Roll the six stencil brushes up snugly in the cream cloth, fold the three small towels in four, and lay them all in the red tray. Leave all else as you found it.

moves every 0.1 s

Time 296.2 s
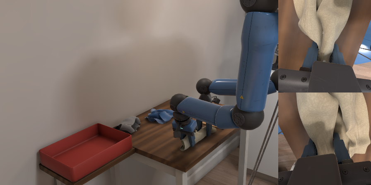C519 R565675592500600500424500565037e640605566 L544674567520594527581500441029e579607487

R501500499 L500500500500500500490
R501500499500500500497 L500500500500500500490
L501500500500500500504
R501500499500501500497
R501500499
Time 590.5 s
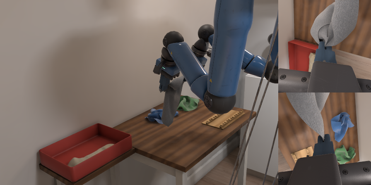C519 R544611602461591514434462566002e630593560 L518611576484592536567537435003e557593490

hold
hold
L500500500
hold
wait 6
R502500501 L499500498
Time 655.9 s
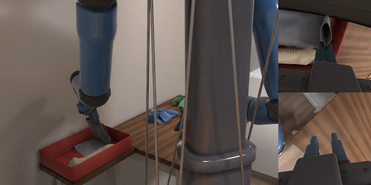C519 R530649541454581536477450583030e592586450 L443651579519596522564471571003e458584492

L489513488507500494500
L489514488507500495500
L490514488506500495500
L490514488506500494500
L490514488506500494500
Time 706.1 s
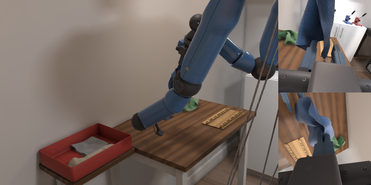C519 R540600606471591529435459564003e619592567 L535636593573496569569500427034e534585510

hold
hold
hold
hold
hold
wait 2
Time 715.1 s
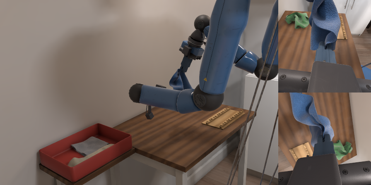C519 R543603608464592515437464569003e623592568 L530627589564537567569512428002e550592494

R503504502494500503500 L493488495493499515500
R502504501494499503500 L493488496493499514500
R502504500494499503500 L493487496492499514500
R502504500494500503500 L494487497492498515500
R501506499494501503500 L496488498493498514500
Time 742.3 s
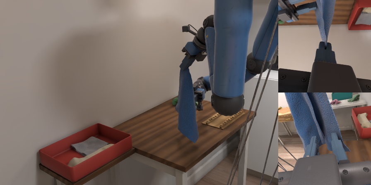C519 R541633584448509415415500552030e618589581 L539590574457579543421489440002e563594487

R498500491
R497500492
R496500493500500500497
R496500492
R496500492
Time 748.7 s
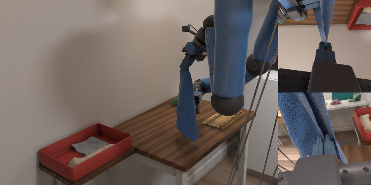C519 R536634576448509415415500552006e618590578 L539590574457579543421489440002e563594487

hold
hold
hold
hold
hold
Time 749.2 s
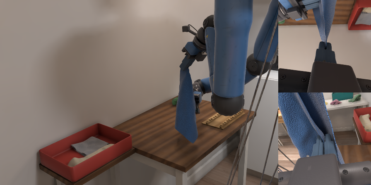C519 R536634576448509415415500552006e618590578 L539590574457579543421489440002e563594487

R500499500500500500490
hold
hold
hold
hold
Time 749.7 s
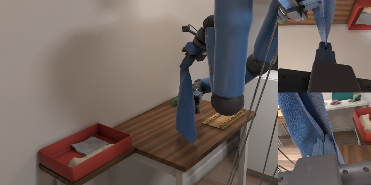C519 R536634576448509415415500552005e618590578 L539590574457579543421489440002e563594487

hold
hold
hold
hold
hold
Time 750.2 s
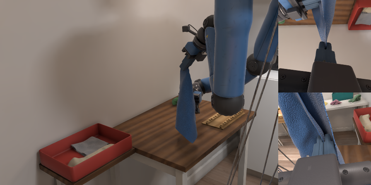C519 R536634576448509415415500552005e618590578 L539590574457579543421489440002e563594487

hold
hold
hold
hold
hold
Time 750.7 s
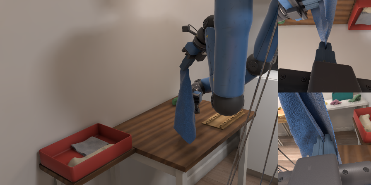C519 R536634576448509415415500552005e618590578 L539590574457579543421490440002e563594487

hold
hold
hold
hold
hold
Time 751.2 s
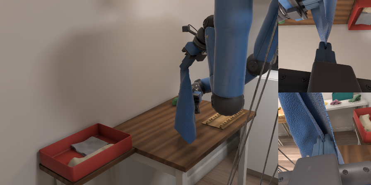C519 R536634576448509415415500552005e618590578 L539590574457579543421489440002e563594487

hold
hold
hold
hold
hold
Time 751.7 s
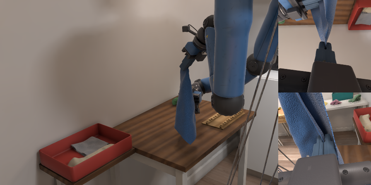C519 R536634576448509415415500552005e618590578 L539590574457579543421489440002e563594487

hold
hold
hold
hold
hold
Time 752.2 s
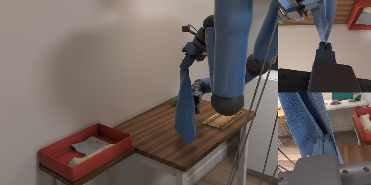C519 R536634576448509415415500552005e618590578 L539590574457579543421489440002e563594487

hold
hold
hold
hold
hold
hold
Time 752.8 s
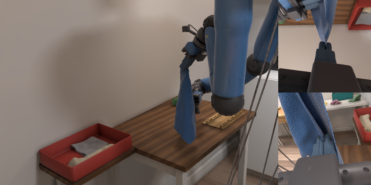C519 R536634576448509415415500552005e618590578 L539590574457579543421489440002e563594487

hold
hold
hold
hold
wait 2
R503499504504502499500 L497502499502494497500
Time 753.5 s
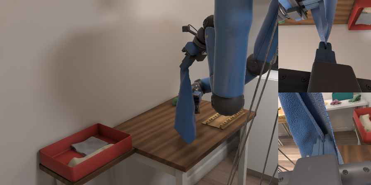C519 R536634576448509415415500552005e618590578 L539590574457579543421489440002e563594487

R505499508509503497500 L494503498504488493500
R507499509510503497500 L493504497505487491500
R507498510510503497500 L493504498504487491500
R506497510510503497500 L492504498504486491500
R505497510510503497500 L492504498504486491500
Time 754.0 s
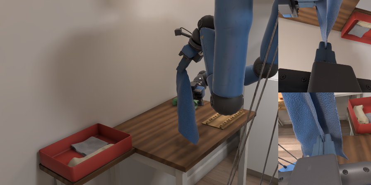C519 R540633581444527421418495557005e625592573 L535592573460583539437506422002e562594488

R505497510510503497500 L492505497504487491500
R505497509510503497500 L493505498505487492500
R506496509510503497500 L493505498505486492500
R506496509510503497500 L493505498504486491500
R505496509510503497500 L493504498504487491500
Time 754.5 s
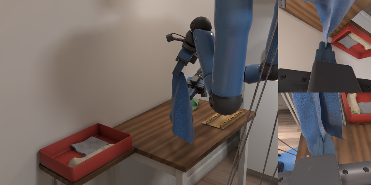C519 R543631587442544432421489560005e630593568 L531595572464586536462522410002e561594489

R505496509510503497500 L493504498504487491500
R504495510510503497500 L493505498504487491500
R504495509510503496500 L493505499505487492500
R504493508512504495500 L493505499504486492500
R503492508513505494500 L493506498504486492500
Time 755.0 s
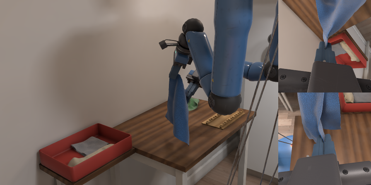C519 R545628592442561446424482562005e633594564 L527598571469589535490533406002e561594489

R503491508513506493500 L493507499504486493500
R503489508513506493500 L493507499504486493500
R503489508514506493500 L492506499504486492500
R503489508514506493500 L492507499503486492500
R503488509514506493500 L493507499503486493500
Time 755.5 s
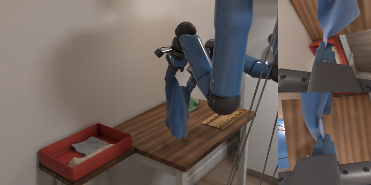C519 R547623596446578469428476565005e636594561 L523601571473590534517539410002e560594489

R503487509514506493500 L493507499504486493500
R503486508513506492500 L493507499504486492500
R503485508513507492500 L493507499504485492500
R503485508514506493500 L492507500504485493500
R503485508514506493500 L492507500504486493500
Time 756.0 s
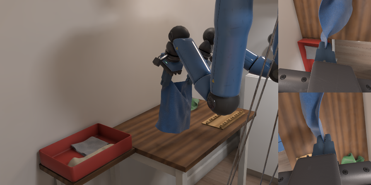C519 R548615601457590500432468566005e635594561 L519606571477591533550540423002e560594488

R503484508514506493500 L493507499504486492500
R503484508513506493500 L493506499503487493500
R502490504 L496504500502492496500
R500497501502501499500
hold
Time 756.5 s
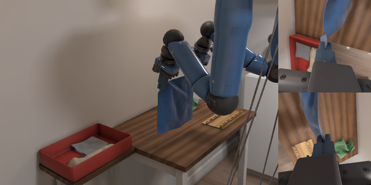C519 R549609604466592519434463565005e632594562 L516609570480592534566538435002e559594488

hold
hold
hold
L499500499
R501500501 L498500498
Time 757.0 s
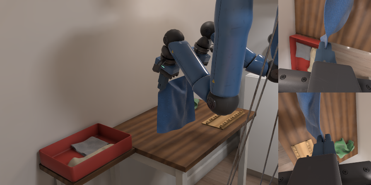C519 R549609604466592519434462565005e632594562 L516609570480592534566538435002e559594488

R503500503 L498499497
R503499503 L498499497500500499500
R503499503 L497500497
R503500503 L497500497
R502500502 L497500497499500500500
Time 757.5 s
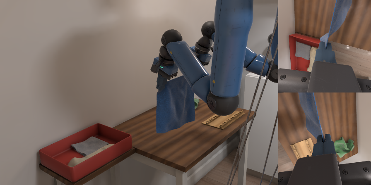C519 R551609606466592518434462565005e633594562 L515609569481592534566538435002e559594488

R502500502 L497500497
R503500503 L497500496
R504500504 L497500496
R500500500 L500500500
hold
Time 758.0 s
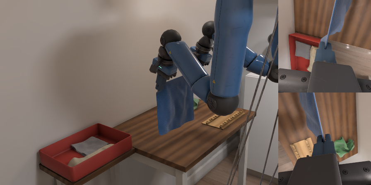C519 R551609606466592518434462565005e633594562 L514609568481592534566537435002e559594488

hold
hold
hold
R501499500 L500499499
hold
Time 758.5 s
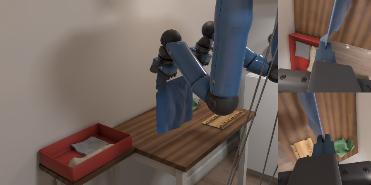C519 R551609606466592518434462565005e633594562 L514609568481592533566537435002e559594488

hold
hold
hold
hold
hold
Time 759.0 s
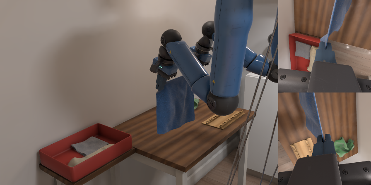C519 R551609606466592518434462565005e633594562 L514609568481592533566537435002e559594488

hold
hold
hold
hold
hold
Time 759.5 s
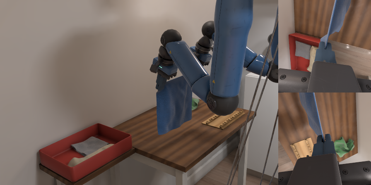C519 R551609606466592518434462565005e633594562 L514609568481592533566537435002e559594488

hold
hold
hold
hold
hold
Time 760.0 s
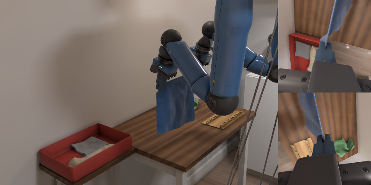C519 R551609606466592518434462565005e633594562 L514609568481592533566537435002e559594488

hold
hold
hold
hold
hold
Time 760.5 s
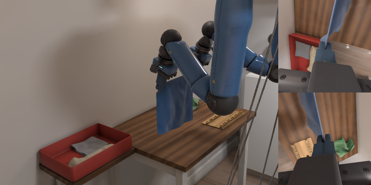C519 R551609606466592518434462565005e633594562 L514609568481592533566537435002e559594488

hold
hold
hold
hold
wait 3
R499502491501500500500 L499501490
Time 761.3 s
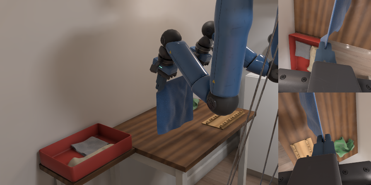C519 R551609606466592519434462565005e633594562 L514609568481592533566537435002e559594488

R498503482 L499502480
R499503478 L499502476501500501500
R499504477 L499502477
R499504478501499500500 L498502478
R499504480 L499502480500499500500
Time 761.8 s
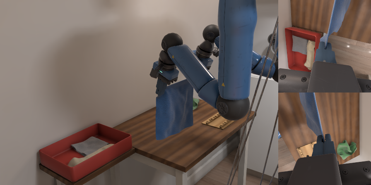C519 R550611594466592520434461564005e637594560 L513610556480592534566538435002e564594479

R499505481 L499502481501499500500
R499505482 L500502481
R500504482500500501500 L500503481500499501500
R501504482501499501500 L501503482
R502504482 L501502483
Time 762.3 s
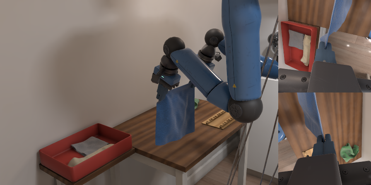C519 R550613584464591521433460563005e641594559 L513612546479591535566539436002e571593471

R502504484 L502502484501500501500
R503505485 L502503485
R504505486501500500500 L503503486
R505504489 L505503489
R507504492 L507504492501499500500
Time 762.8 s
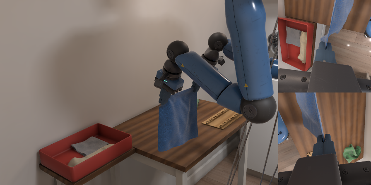C519 R552616577464591522434459563005e645594559 L515613539478591536566541437002e579591465

R508505493 L507504493
R508504493500500501500 L507504493500500501500
R507504494501500501500 L506504494
R505505495 L505505495501500501500
R502506499 L501506498
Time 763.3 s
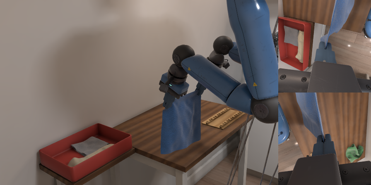C519 R555618574463590522434458562005e651593560 L519616536477590537566542438002e584588459

R498507502 L498507502
R495508504 L495508504
R494509506 L494509505
R493510508 L492510508
R491512510 L490512510
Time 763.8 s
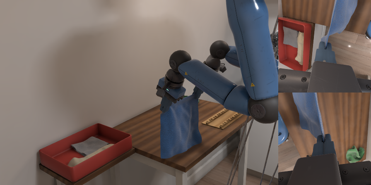C519 R552624577464590522434458562005e650593559 L515621539477590537566542438002e583589461

R490514511 L489514510
R488515512 L488515511
R487516512 L488515512
R488516513 L487515512
R488515513 L487515512
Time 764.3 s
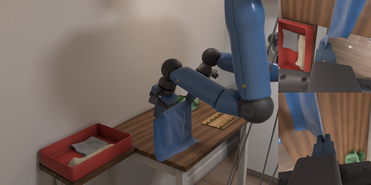C519 R545632584463590522434458562005e645594559 L509630545477590537566542438002e577591466

R488515512 L488515512
R489514511 L489514511
R490513510 L490513509
R491512510 L490512509
R490512510 L490513509
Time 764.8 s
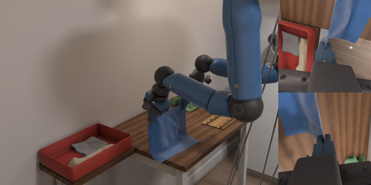C519 R540639589463590522434458562005e639594559 L503637551477590537566542438002e572593472

R491513509 L490513509
R491512510 L490512509
R491512510 L490512509
R491512509 L491512509
R491512509 L491512509
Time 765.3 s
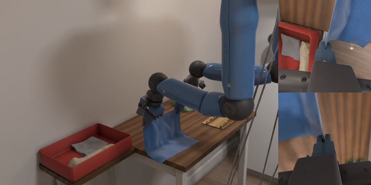C519 R534647595463590522434458562005e633594561 L498645557477590537566542438002e567594477

R492511508 L491511508
R495506505 L494506505
R499502502
hold
L501499499
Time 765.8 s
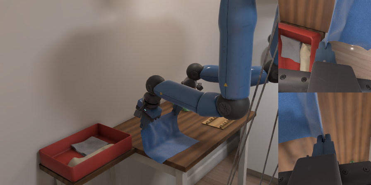C519 R532650596463590522434458562005e630594562 L496647558477590537566543438002e565594479

hold
hold
hold
hold
hold
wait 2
